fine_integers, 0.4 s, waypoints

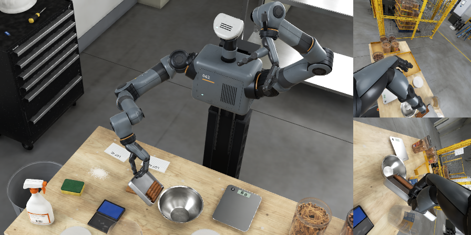R 647 -139 1164, 47 2 -88, -23 97 -11, 0, tips 17 41 121, 24 55 124, 6 54 125, -13 55 121. L 464 219 1676, 65 -43 -63, -21 -90 39, 96, tips 17 13 122, 29 -106 123, 6 -107 125, -18 -107 121. Camera 1728 506 2653, -67 -30 -68, -44 90 4
64701,-13921,116357,-3432,26290,-642,0,1703,4144,12082,2421,5508,12444,560,5376,12473,-1328,5491,12103,46440,21901,167603,24843,-612,10082,9600,1687,1280,12190,2907,-10609,12345,560,-10700,12457,-1799,-10696,12102

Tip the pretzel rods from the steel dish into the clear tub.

74067,-13277,120234,-3564,24825,-4284,0,2094,6788,10723,2226,3457,11430,560,4169,11771,-1334,5058,11886,46388,21953,167605,24831,-638,10064,9600,1682,1273,12193,2906,-10596,12350,560,-10688,12460,-1799,-10704,12098
